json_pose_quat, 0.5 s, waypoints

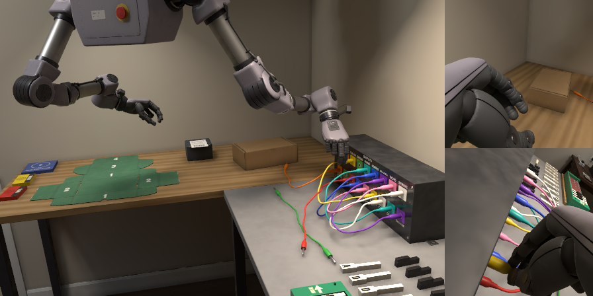R 313 -574 138, 3 -6 -100, -87 -49 0, 0, tips 13 38 124, 21 54 126, 5 52 126, -12 43 56, -28 40 51. L 256 134 252, 10 -66 -75, -97 8 -21, 22, tips 15 -28 124, 22 -65 125, 5 -66 125, -11 -40 66, -27 -38 59. Base. Camera -1009 -811 596, 85 44 -29, 44 -89 -6
{"right": {"position": [0.313, -0.574, 0.138], "rotation": [0.018, 0.864, -0.503, 0.030], "gripper": 0.000, "thumb": [0.013, 0.038, 0.124], "index": [0.021, 0.054, 0.126], "middle": [0.005, 0.052, 0.126], "ring": [-0.012, 0.043, 0.056], "little": [-0.028, 0.040, 0.051]}, "left": {"position": [0.256, 0.134, 0.252], "rotation": [0.184, 0.605, -0.713, 0.303], "gripper": 0.022, "thumb": [0.015, -0.028, 0.124], "index": [0.022, -0.065, 0.125], "middle": [0.005, -0.066, 0.125], "ring": [-0.011, -0.040, 0.066], "little": [-0.027, -0.038, 0.059]}, "base": [0.000, 0.000, 0.000]}

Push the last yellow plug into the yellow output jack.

{"right": {"position": [0.316, -0.576, 0.139], "rotation": [0.019, 0.864, -0.501, 0.041], "thumb": [0.019, 0.068, 0.109], "index": [0.020, 0.039, 0.118], "middle": [0.005, 0.037, 0.116], "ring": [-0.012, 0.042, 0.058], "little": [-0.027, 0.039, 0.052]}, "left": {"position": [0.258, 0.131, 0.253], "rotation": [0.184, 0.605, -0.713, 0.304], "thumb": [0.014, -0.029, 0.125], "middle": [0.005, -0.067, 0.125]}}
